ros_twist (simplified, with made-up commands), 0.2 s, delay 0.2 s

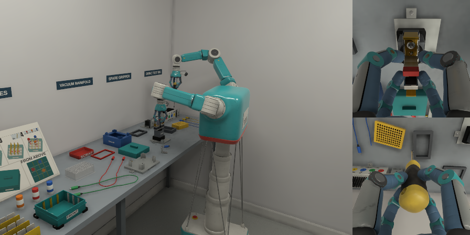R 470 -257 1212, 1 -1 -100, 75 66 0, 23, tips 0 -15 123, 21 0 122, 0 21 122, -18 0 122. L 472 0 998, 0 1 -100, -78 -62 -1, 30, tips 0 22 123, 22 0 123, 0 -22 123, -22 0 123. Base. Camera -329 1670 1549, 36 -89 -27, -92 -39 4

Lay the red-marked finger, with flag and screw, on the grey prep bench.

right_twist: {linear: {x: 0.000, y: 0.000, z: 0.000}, angular: {x: 0.00, y: 0.00, z: 0.00}}
right_gripper: {position: 0.007}
right_thumb: {thumb_x: 0.000, thumb_y: 0.000, thumb_z: 0.000}
right_index: {index_x: 0.000, index_y: 0.000, index_z: 0.000}
right_middle: {middle_x: 0.000, middle_y: 0.000, middle_z: 0.000}
right_ring: {ring_x: 0.000, ring_y: 0.000, ring_z: 0.000}
left_twist: {linear: {x: 0.000, y: 0.000, z: 0.000}, angular: {x: 0.00, y: 0.00, z: 0.00}}
left_gripper: {position: 0.014}
left_thumb: {thumb_x: 0.000, thumb_y: -0.022, thumb_z: 0.000}
left_index: {index_x: -0.019, index_y: 0.000, index_z: 0.001}
left_middle: {middle_x: 0.000, middle_y: 0.019, middle_z: 0.001}
left_ring: {ring_x: 0.015, ring_y: 0.000, ring_z: 0.000}
cmd_vel: {linear: {x: 0.000, y: 0.000}, angular: {z: 0.00}}
